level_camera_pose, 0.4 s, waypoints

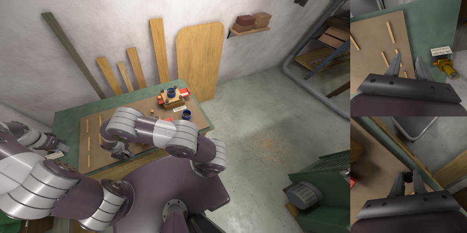R -300 741 191, 0 100 0, -24 0 -97, 25. L -603 621 188, 0 100 1, -100 0 -1, 40. Base. Camera 1614, 0 84 54, 100 0 0
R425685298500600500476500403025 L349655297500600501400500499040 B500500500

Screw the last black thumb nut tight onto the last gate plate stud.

R427673299500600500481500402000
